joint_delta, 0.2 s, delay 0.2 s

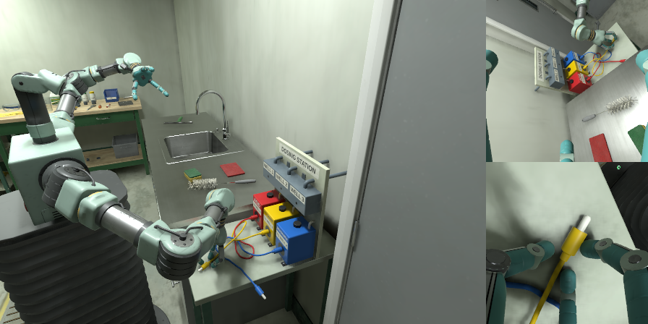R joints 58 63 -70 109 -134 116 82, 370 -351 867, -25 3 -97, -21 97 9, 31, tips 0 -23 146, 21 12 147, -19 12 145. L joints 146 55 -127 86 -26 86 151, 445 198 1391, 2 -93 -38, -89 16 -43, 142, tips 0 82 147, 71 -41 147, -71 -41 147. Torso joints 395. Base. Camera 51 -1006 1580, 54 73 -42, 80 -60 -2

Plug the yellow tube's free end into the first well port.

R494498498495501495498487t500508500i492495500m504496502 L500499500499500500500500 B500500500
